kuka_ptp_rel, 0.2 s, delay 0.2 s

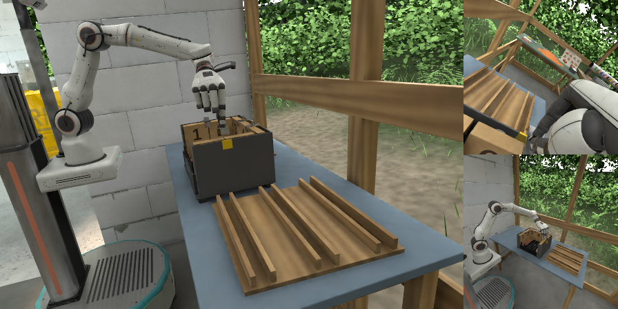R joints 19 23 88 -76 78 78, 609 -377 273, 0 -22 -97, -11 -97 22, 0, tips 21 58 176, 23 76 178, 9 64 89, -14 61 79, -31 60 72. Torso joints 470. Base. Camera 416 -1316 475, 21 92 -32, 96 -26 -11

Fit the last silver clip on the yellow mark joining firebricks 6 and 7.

PTP_REL {A1 0.36, A2 0.46, A3 -0.03, A4 -0.03, A5 -0.56, A6 0.40}
